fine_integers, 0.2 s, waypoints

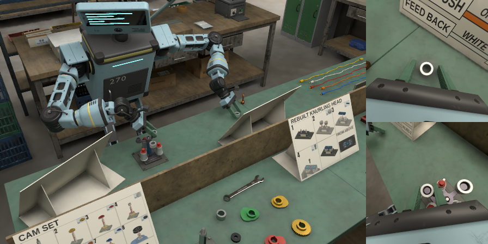R 497 -34 132, 28 60 -75, 91 -42 0, 30. L 462 520 20, 56 34 -76, 51 -86 -1, 54. Base. Camera 1640 -552 1130, -69 41 -60, 51 86 0
49680,-3380,13173,-22149,-14215,-8383,3048,46158,52007,2050,-26798,-7264,-9969,5426,0,0,0

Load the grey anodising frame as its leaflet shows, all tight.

49685,-3377,13076,-22148,-14214,-8383,5048,46164,52021,2065,-26785,-7218,-9868,1426,-13,2,0
